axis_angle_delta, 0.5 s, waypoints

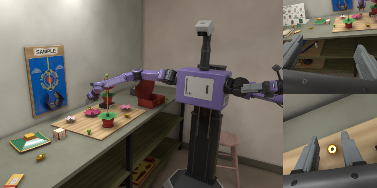R 365 -834 885, -6 -68 -73, -100 9 0, 41. L 427 335 1200, 29 -94 -15, -91 -23 -35, 94. Camera 1512 511 1446, -78 -56 -27, -58 81 2

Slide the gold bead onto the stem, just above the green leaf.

right position: 0.2 0.1 -3.2; rotation: -0.29 -0.07 0.95 0.9; gripper: 3.6
left position: 0.0 0.0 0.1; rotation: 0.01 0.03 -1.00 0.2
